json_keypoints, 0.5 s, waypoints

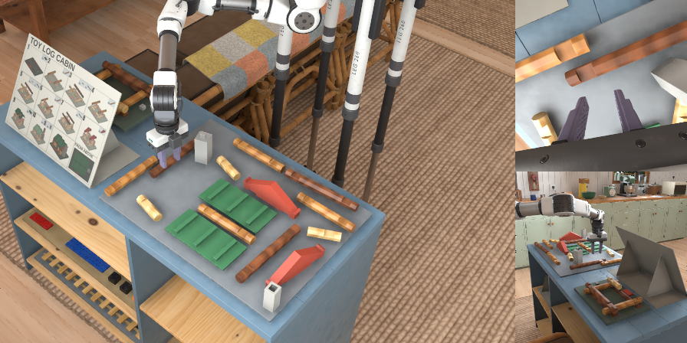R 783 -13 75, -2 1 -100, -100 9 2, 38. Base. Camera 1653 1036 1360, -55 -46 -70, -67 74 5
{"arm": {"points": [785.4, -14.2, 194.6, 811.8, -15.8, 74.1, 754.4, -10.4, 75.2]}, "base": [0.0, 0.0, 0.000]}

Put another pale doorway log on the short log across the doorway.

{"arm": {"points": [926.2, 67.3, 179.0, 953.0, 64.5, 58.6, 896.0, 72.8, 59.5]}}
